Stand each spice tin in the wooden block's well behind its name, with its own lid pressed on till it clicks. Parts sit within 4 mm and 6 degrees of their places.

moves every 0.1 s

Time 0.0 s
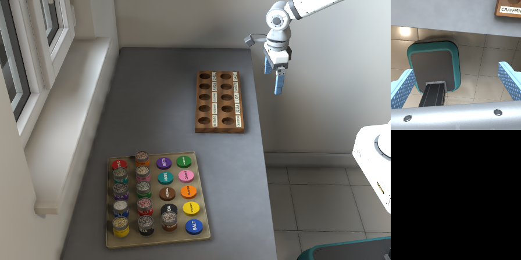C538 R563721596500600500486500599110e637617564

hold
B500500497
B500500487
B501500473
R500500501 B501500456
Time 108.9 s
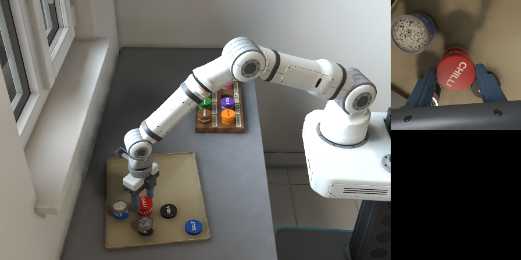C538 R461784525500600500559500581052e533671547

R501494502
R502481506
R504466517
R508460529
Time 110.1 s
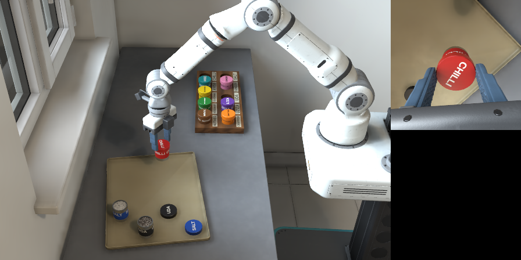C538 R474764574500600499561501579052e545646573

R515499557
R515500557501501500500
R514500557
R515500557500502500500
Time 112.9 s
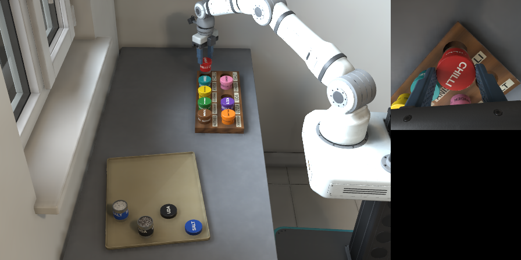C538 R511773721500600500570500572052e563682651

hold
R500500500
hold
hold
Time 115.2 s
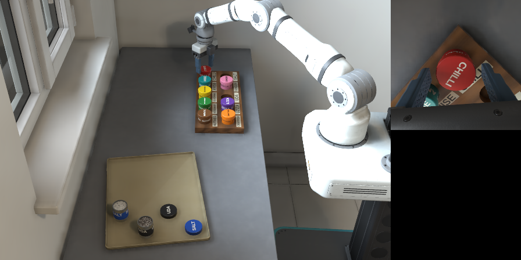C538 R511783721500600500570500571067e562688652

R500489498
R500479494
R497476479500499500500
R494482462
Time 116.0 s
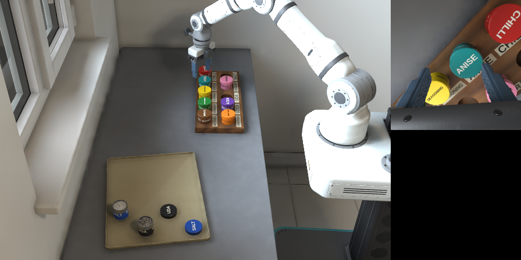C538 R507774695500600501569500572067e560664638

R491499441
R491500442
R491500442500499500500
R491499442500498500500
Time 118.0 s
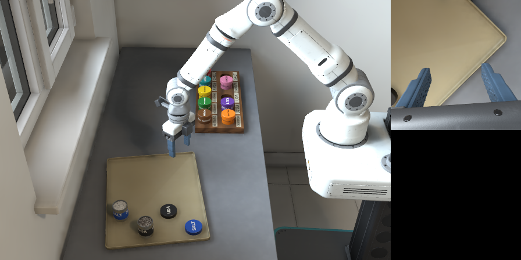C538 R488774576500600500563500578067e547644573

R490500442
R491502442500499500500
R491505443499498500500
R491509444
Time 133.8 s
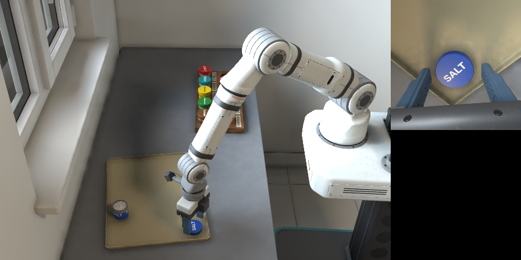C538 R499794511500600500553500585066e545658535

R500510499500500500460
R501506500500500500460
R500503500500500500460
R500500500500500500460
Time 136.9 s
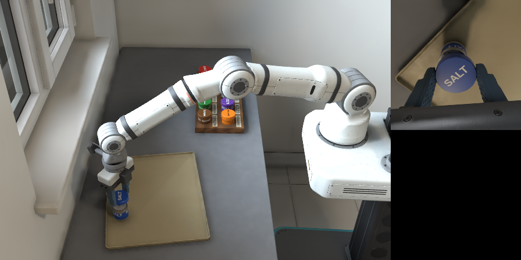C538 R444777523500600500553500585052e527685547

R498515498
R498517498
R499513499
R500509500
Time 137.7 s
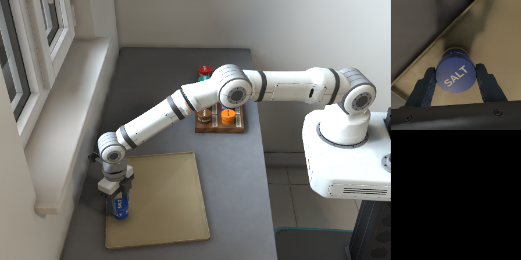C538 R443785522500600500553500585052e525692547

R500509500
R500509500
hold
hold
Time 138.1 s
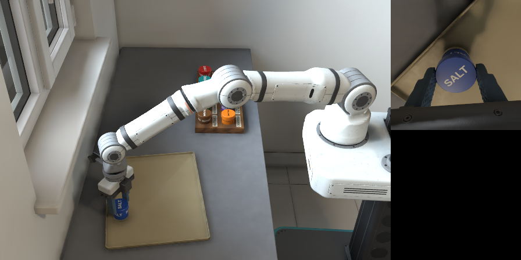C538 R443785522500600500553500585052e525692547

R501497502
R503483506
R507467516
R513458526500501500500
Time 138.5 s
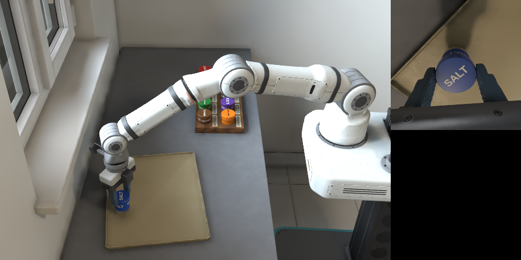C538 R445777527500600500553500585052e527684548

R518463537
R521472546500501500500
R523482551500501500500
R524488553
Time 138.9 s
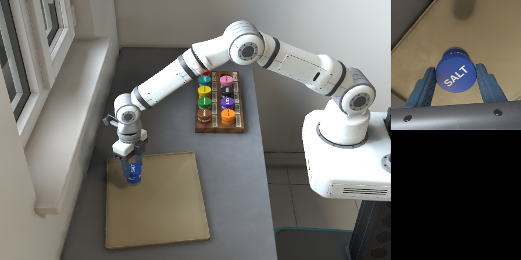C538 R454767546499600499555501584052e533665558

R525494553501501499500
R525496553
R525498553500501499500
R525499553500502500500
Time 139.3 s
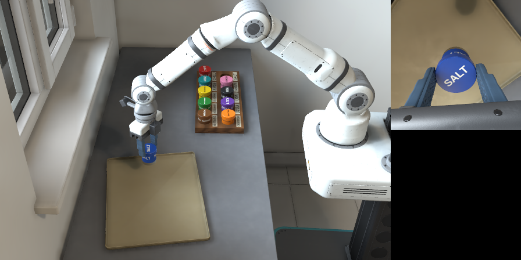C538 R464766568500600499556501583052e539654570

R525499554
R525499553
R525499553500501499500
R524500553
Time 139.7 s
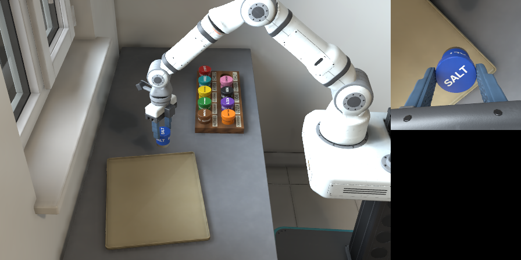C538 R475766591500600499557501582052e544647581

R525500554
R525499553501501500500
R525499553501502500500
R524499553
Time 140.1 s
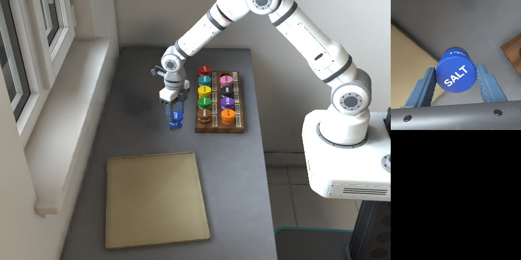C538 R485766613500600500559500581052e550644593

R525500553500501500500
R525500553500501500500
R525499553
R524499553501501499500
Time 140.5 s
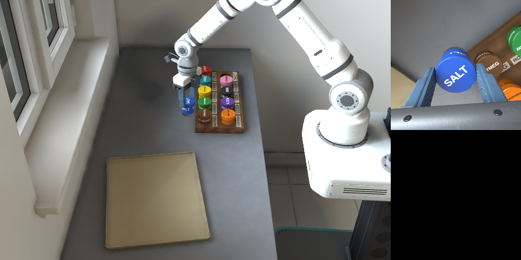C538 R495766635500600500560501580052e555643604

R524499554
R524500553500502500500
R525500553
R525500553
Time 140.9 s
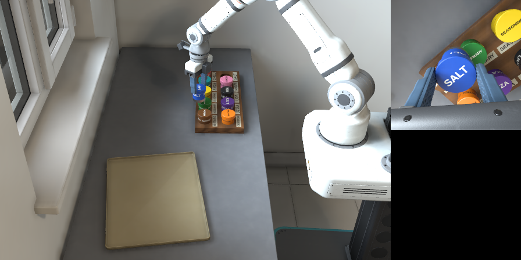C538 R505766658500600499561501579052e560644616

R524500553501501500500
R524499554
R525499553500501499500
R525500553500501499500
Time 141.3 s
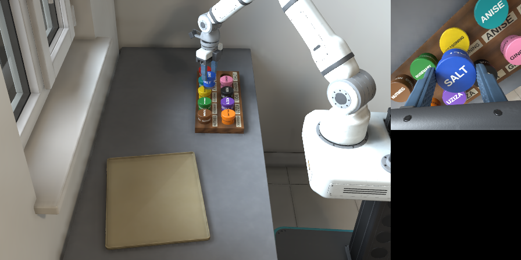C538 R515765678500600500562500579052e566648627

R524500553500502500500
R524500553
R525500554501501500500
R525501553501501500500
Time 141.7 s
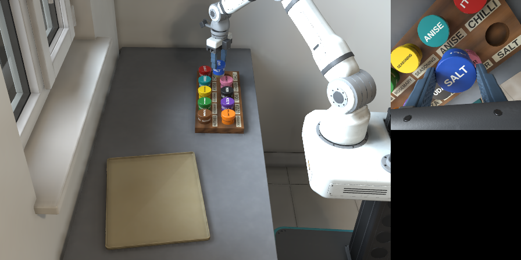C538 R526766703500600500564500577052e571655639

R523505550
R521511545500501500500
R515517532
R508519518501501500500
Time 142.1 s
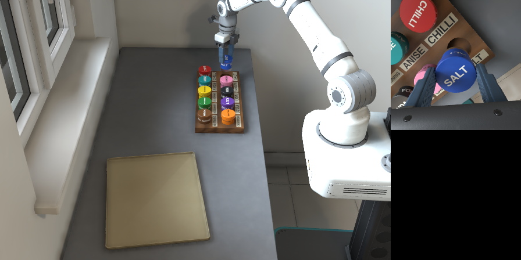C538 R533770718500600499564501576052e575665649

R503515508
R501509503
hold
hold
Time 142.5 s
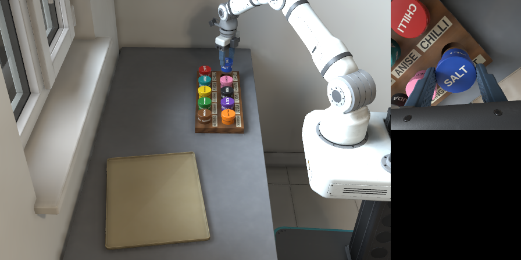C538 R534775721500600500565500576052e575668651

hold
hold
R499506499
R498512499
R498514499
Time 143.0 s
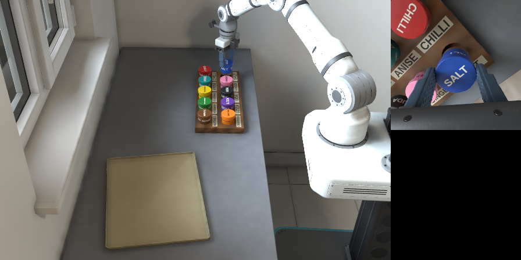C538 R534777720500600500565500576052e574670652

R499513500
R500512499
R500512500
R500510500
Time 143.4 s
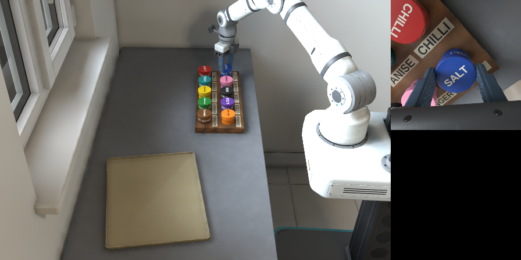C538 R534782720500600500565500576052e573673653

R500508500
R500504500
hold
hold
R500500500500500500514
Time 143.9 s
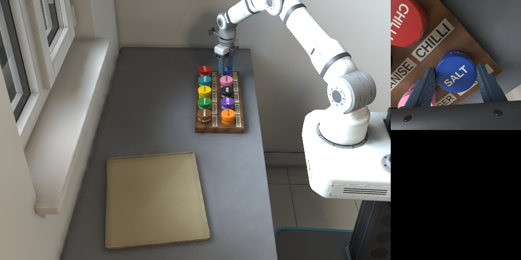C538 R534784720500600500565500576052e573674654

hold
hold
hold
hold
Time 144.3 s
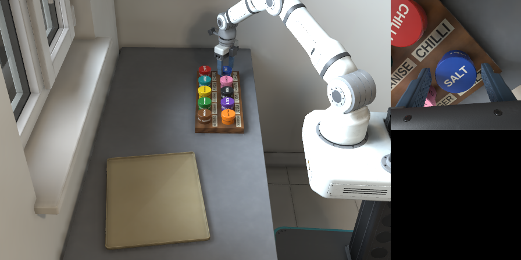C538 R534785720500600500565500576066e573674654

hold
hold
R501487500
R503472500
R508457499
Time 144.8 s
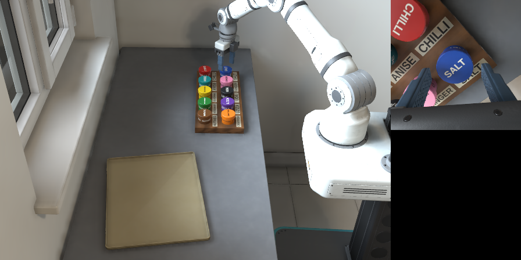C538 R534777720500600500565500576066e574671652

R515451499
R526452499
R537460497
R542474497
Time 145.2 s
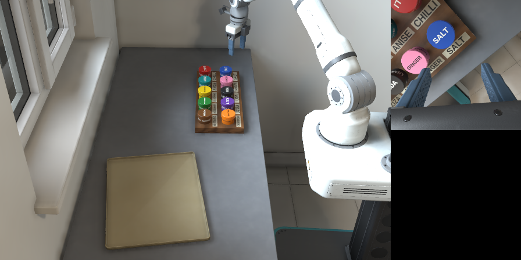C538 R544760719499600501565500576066e582656647

R540487497
R531496498
R520499499
R510500499
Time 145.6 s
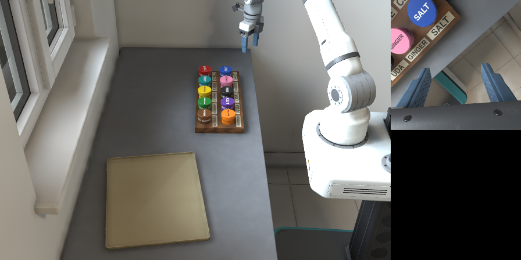C538 R558757718499600500565500576066e589650645

R504500500
R501499500
hold
hold
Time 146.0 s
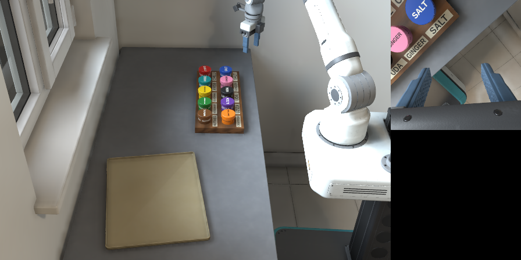C538 R559757718500600500565500576066e590650645

R500500500
hold
hold
hold
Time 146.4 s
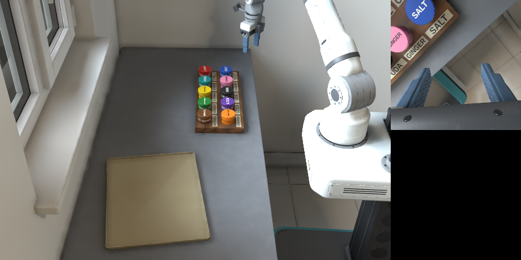C538 R559757718500600500565500576066e590650645

hold
hold
hold
hold
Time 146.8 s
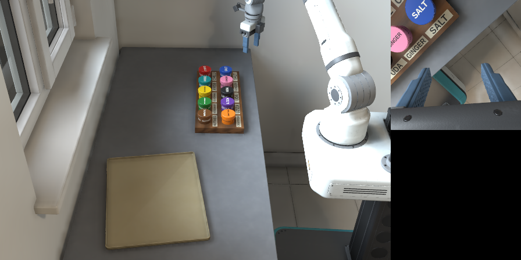C538 R559757718500600500565500576066e590650645

done
